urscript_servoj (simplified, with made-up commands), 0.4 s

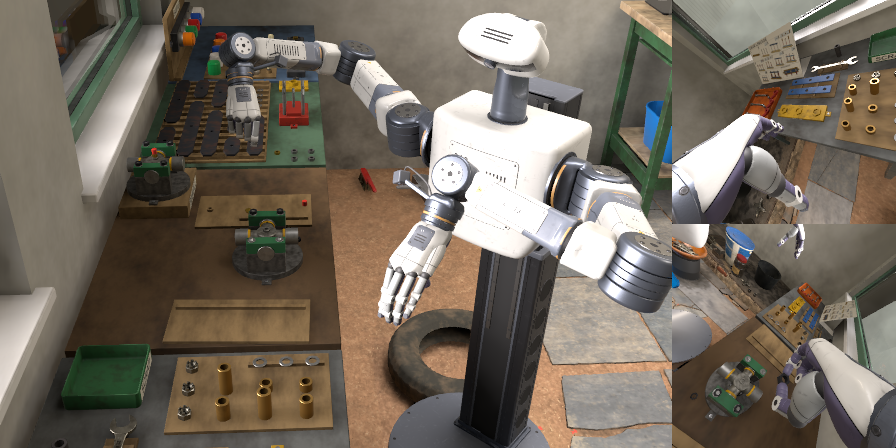R joints 78 122 -65 101 134 -90 -67, 250 -550 311, 0 0 -100, 61 80 0, 5, tips 18 32 106, 18 60 108, 7 45 63, -10 42 56, -22 42 51. L joints 101 35 -80 123 69 -97 85, 475 73 300, 0 0 -100, -100 0 0, 96, tips 15 12 123, 21 -106 124, 4 -106 125, -13 -107 122, -28 -104 102. Torso joints 686. Base. Camera 1338 660 1085, -64 -56 -52, -66 75 1
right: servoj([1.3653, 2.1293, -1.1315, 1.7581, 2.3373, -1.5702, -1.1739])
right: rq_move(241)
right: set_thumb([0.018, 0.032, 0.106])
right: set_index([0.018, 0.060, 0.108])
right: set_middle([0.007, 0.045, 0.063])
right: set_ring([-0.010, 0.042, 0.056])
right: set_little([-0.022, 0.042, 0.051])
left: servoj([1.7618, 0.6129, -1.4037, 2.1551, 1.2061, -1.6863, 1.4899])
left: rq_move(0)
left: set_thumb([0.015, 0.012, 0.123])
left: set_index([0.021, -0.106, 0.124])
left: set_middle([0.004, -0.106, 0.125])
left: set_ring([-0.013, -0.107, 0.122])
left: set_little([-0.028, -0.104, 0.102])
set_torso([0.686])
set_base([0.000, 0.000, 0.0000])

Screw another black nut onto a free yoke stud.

right: servoj([1.3177, 1.8852, -1.1496, 1.7598, 2.3168, -1.5986, -1.3278])
right: rq_move(255)
right: set_thumb([0.018, 0.039, 0.104])
right: set_index([0.019, 0.052, 0.104])
right: set_ring([-0.010, 0.043, 0.056])
right: set_little([-0.021, 0.041, 0.052])
left: servoj([1.7626, 0.6126, -1.4030, 2.1565, 1.2070, -1.6871, 1.4915])
